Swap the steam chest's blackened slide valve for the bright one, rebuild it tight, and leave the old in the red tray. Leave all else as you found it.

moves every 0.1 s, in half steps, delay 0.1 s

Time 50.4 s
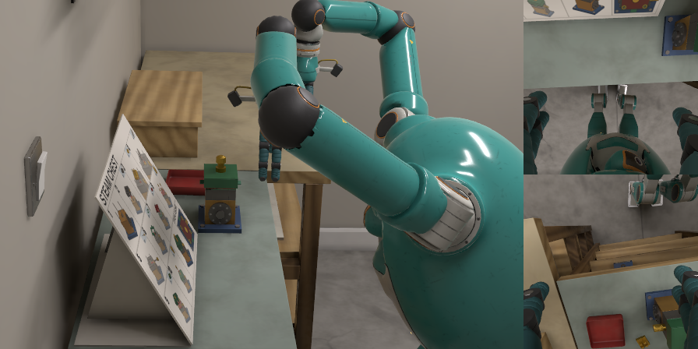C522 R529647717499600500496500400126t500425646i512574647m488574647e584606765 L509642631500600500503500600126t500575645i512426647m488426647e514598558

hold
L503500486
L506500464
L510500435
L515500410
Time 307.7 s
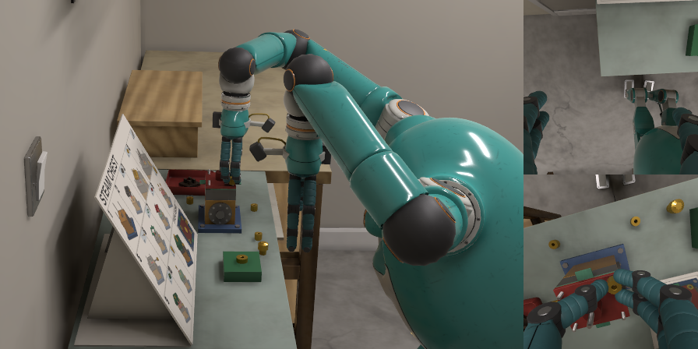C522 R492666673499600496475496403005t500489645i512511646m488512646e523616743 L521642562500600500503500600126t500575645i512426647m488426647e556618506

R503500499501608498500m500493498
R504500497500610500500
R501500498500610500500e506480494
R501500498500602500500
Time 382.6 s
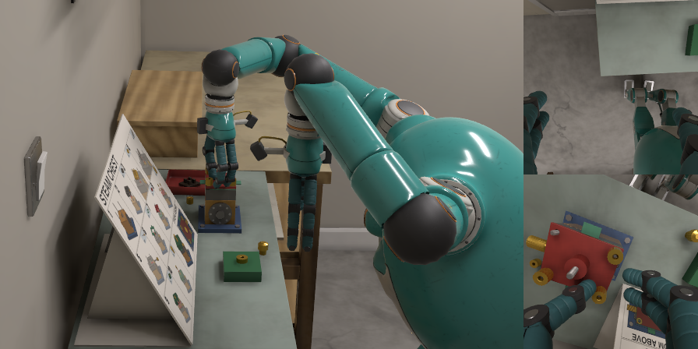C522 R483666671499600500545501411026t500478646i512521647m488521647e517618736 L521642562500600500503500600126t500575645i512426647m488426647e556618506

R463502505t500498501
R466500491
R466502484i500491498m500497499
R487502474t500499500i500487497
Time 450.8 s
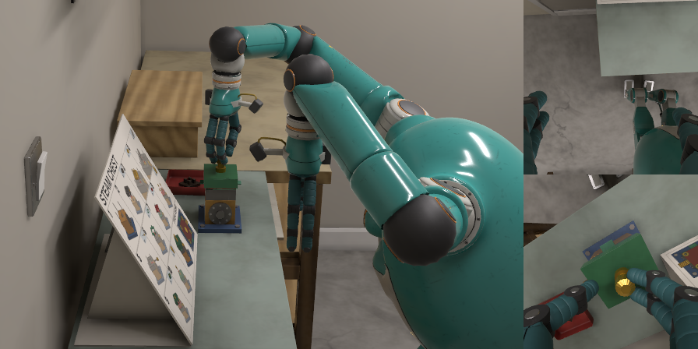C522 R487657684500600499460499409032t500479645i512528647m488528648e526614746 L521642562500600500503500600126t500575645i512426647m488426647e556618506

R467504514i500489498m500497499
R475502475i500486498m500499500
R490502431i500487498
R506498435t500499500i500495499
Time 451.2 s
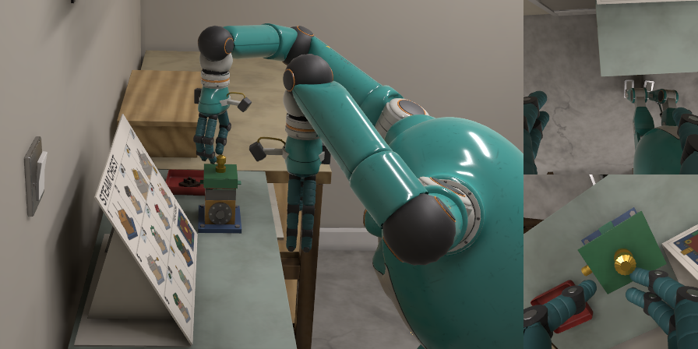C522 R481658684501600500459500409031t500476645i512525647m488523647e524614743 L520642562500600500503500600126t500575645i512426647m488426647e556618506

R521498466i500501500
R537500479i500504501
R544500478t500508499
R533498502t500512499e517492518
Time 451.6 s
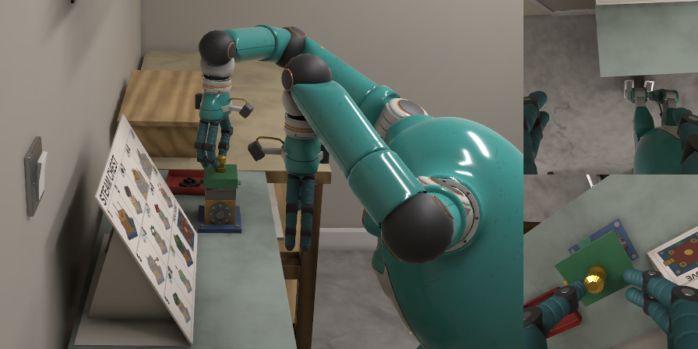C522 R484658676500600500459501409038t500467647i512522646m488523647e521613738 L520642562500600500503500600126t500575645i512426647m488426647e556618506

R518500530t500510499
R496502537t500502500
R480502524t500498500
R482500508
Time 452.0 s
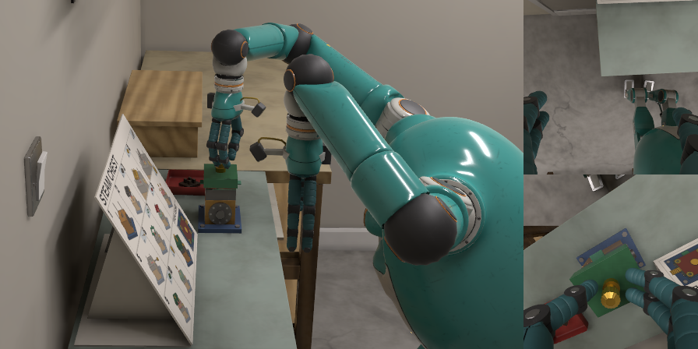C522 R488658679500600500459500409028t500478645i512523647m488523647e524612743 L521642562500600500503500600126t500575645i512426647m488426647e557618506

hold
hold
hold
Rt500505500i500494500m500494500
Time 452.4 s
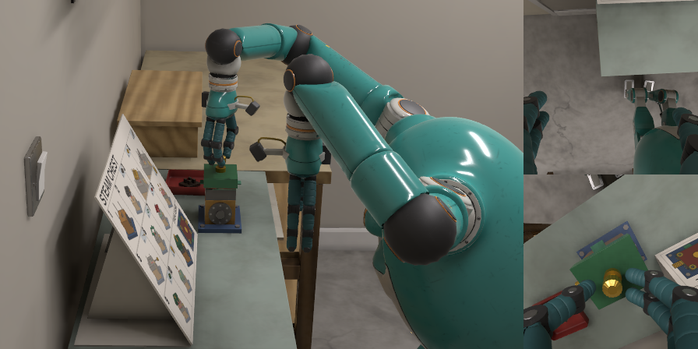C522 R485657680500600500459500409030t500476646i512523647m488523647e524613743 L521642562500600500503500600126t500575645i512426647m488426647e557618506

hold
Rt500505500i500494500m500494500
Rt500505500i500494500m500494500
Rt500505500i500494500m500494500
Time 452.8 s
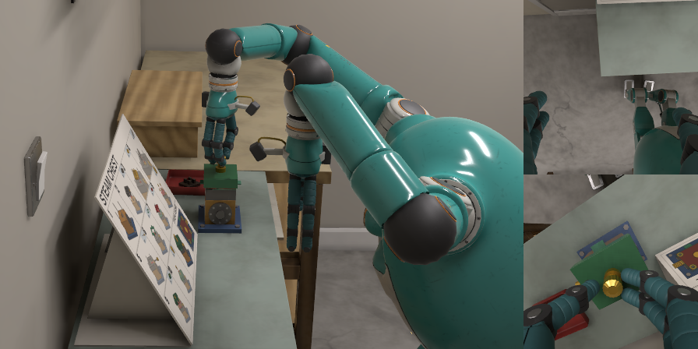C522 R485658680500600500459500409021t500480646i512518647m488518647e524613743 L521642562500600500503500600126t500575645i512426647m488426647e557618506

Rt500505500i500494500m500494500
Rt500505500i500498500m500499500
Rt500510496i500492497m500491497
Rt500519490i500485492m500484492
Rt500521489i500482492m500481491
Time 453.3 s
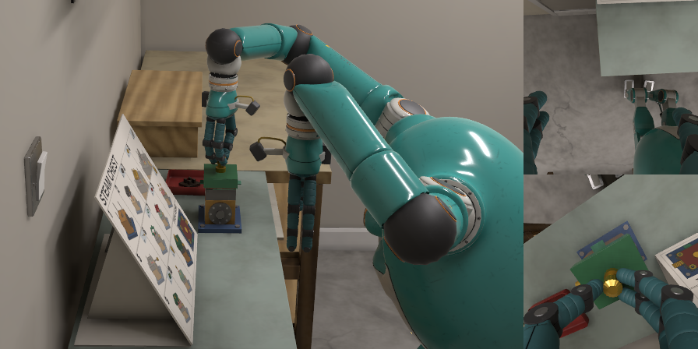C522 R485657680500600500459500409012t500485646i512514647m488515648e524613743 L521642562500600500503500600126t500575645i512426647m488426647e557618506

Rt500517492i500486494m500485493
Rt500517492m500485494
R500500500500520500500
R501500498500556500500
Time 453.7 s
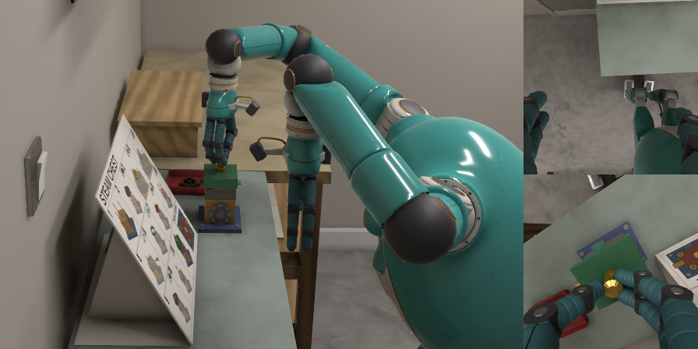C522 R485658680500600500457500410010t500486645i512512646m488514647e524613743 L521642562500600500503500600126t500575645i512426647m488426647e557618506

R501500498502580501500t500519491i500486494m500483493e508484498
R501500498502584501500t500521489i500484493m500481492
R501498498500586500500t500524487i500482492m500479491
R500500500500588500500t500525486i500482491m500478489
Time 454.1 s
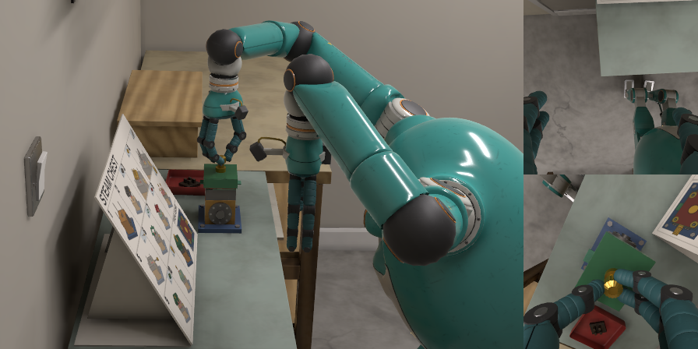C522 R486658680500600500415500447009t500486645i512511646m488514647e525611742 L521642561500600500503500600126t500575645i512426647m488426647e556618506

R500500500500568500500i500483492
R500498500500532500500
R499498502500510500500
hold
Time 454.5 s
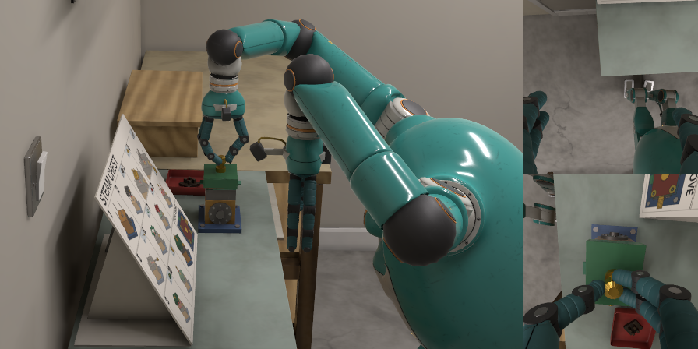C522 R486658679500600500401500483009t500486645i512510645m488515647e525610742 L521642561500600500503500600126t500575645i512426647m488426647e556618506

hold
Rt500513494i500492497m500487495
Rt500499500i500499500m500499500
Rt500498500i500501500m500501500
Rt500498500i500503500m500502500
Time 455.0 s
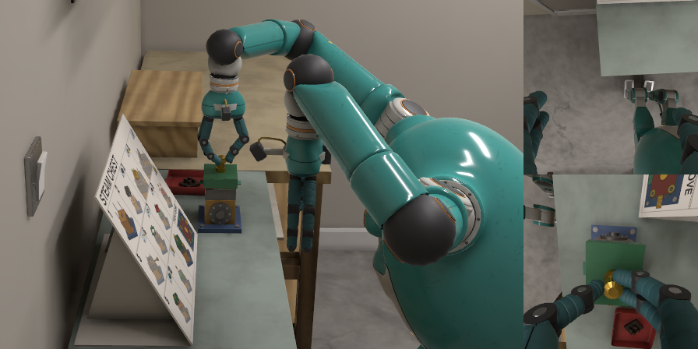C522 R486658679500600500401500484011t500485645i512510646m488516647e525610742 L521642561500600500503500600126t500575645i512426647m488426647e556618506

Rt500497500i500504500m500503500
Rt500492500i500511500m500507500
R501500503t500492500i500513500m500507499
Rt500495500i500512500m500504499
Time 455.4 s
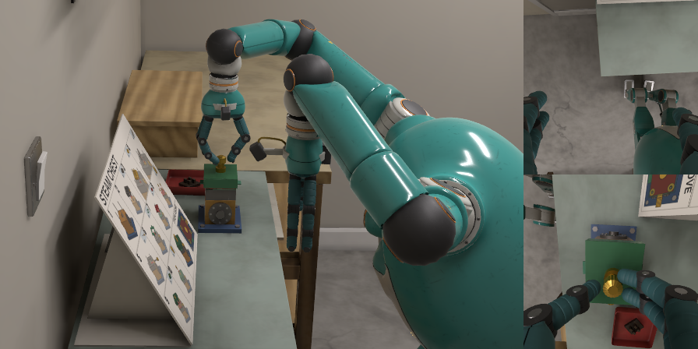C522 R486658680500600500401500484023t500479645i512517646m488521647e525609742 L521642562500600500503500600126t500575645i512426647m488426647e556618506

Ri500505500
Ri500500501
R500492500
R500476500e505486496
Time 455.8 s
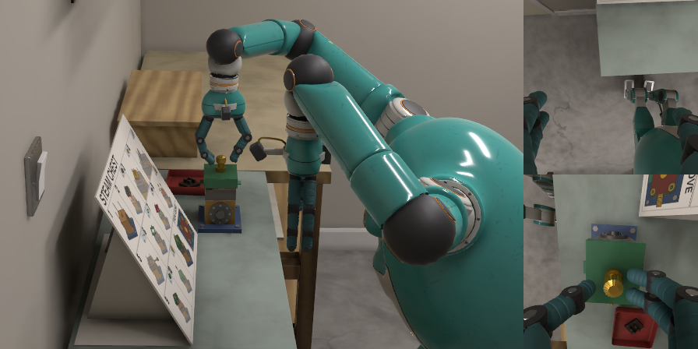C522 R486657680500600500401500484031t500476645i512525647m488523646e526609742 L521642562500600500503500600126t500575645i512426647m488426647e556618506

R500466500i500499500e506482494
R500468500
R498476499
hold
